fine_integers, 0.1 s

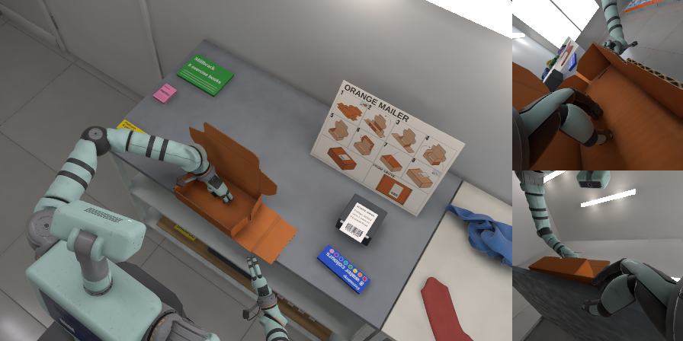R 427 -205 779, 58 81 -11, 7 9 99, 30, tips 12 18 105, 18 60 106, 3 60 106. L 538 -2 835, 5 0 -100, -5 100 0, 27, tips 12 -19 104, 17 -59 105, 3 -59 105. Base. Camera 16 -489 2300, 40 27 -87, 57 -82 1
42703,-20476,77873,6385,19821,17706,2977,1243,1795,10457,1777,6033,10565,295,6030,10552,53764,-186,83479,-810,30879,47,2713,1224,-1925,10413,1719,-5882,10453,350,-5915,10492,0,0,0

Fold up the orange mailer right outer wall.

44262,-19716,78431,6755,19806,17421,2958,1242,1793,10455,1784,6084,10565,298,6032,10549,53823,-48,82402,-794,30917,9,2643,1322,-2070,10414,1717,-5830,10504,351,-5943,10489,-2,9,3
